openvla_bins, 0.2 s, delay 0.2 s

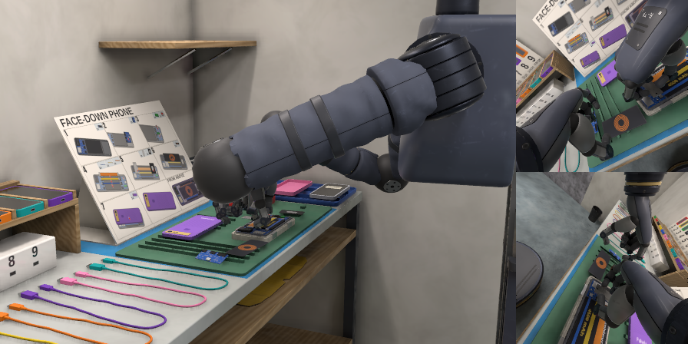R 7 108 1455, -1 98 19, -43 17 -89, 5, tips 17 33 106, 18 62 107, 6 44 66, -10 42 59, -22 41 54. L -33 108 1344, 0 98 20, 91 8 -40, 35, tips 15 -13 110, 16 -80 111, 7 -44 74, -10 -40 66, -22 -39 59. Base. Camera 1291, 0 -98 -20

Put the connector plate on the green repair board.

127 122 133 128 128 128 4 128 128 128 128 128 128 128 128 128 128 128 128 128 128 128 128 128 128 128 128 128 92 128 128 128 128 128 128 128 128 128 128 128 128 128 128 128 128 128 128
